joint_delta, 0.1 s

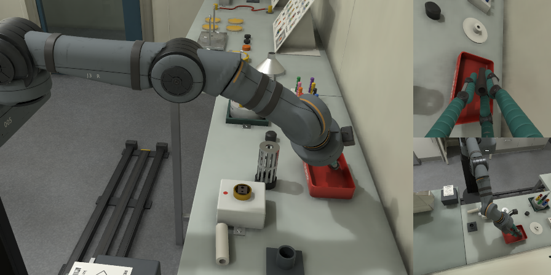R joints 13 -16 86 34 40 55 -16, 826 172 53, 36 62 -70, 35 61 71, 23. Torso joints 834. Base. Camera 619 -633 613, -10 83 -54, 99 12 1

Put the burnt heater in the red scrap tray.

R500500501500501500499519 B500500500
